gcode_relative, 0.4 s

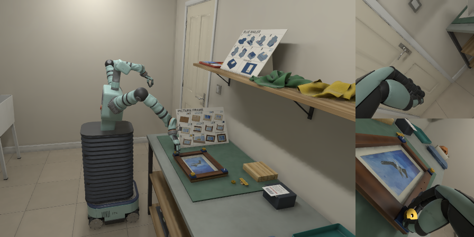R 411 -571 897, 0 0 -100, 7 -100 0, 18, tips 14 26 104, 20 55 105, 5 57 105. L 411 361 1155, 1 0 -100, -100 3 -1, 0, tips 12 -36 104, 20 -41 105, 6 -43 105. Base. Camera -51 -1943 1635, 30 90 -33, 95 -30 5

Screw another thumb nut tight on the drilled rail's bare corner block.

T1 G91 G1 X0.0 Y-0.3 Z0.8 A0.0 B0.1 C8.5 S20.1
T1 M100 (thumb) -0.9 -7.3 1.1
T1 M100 (index) 0.6 5.1 1.1
T1 M100 (middle) 0.2 6.3 1.5
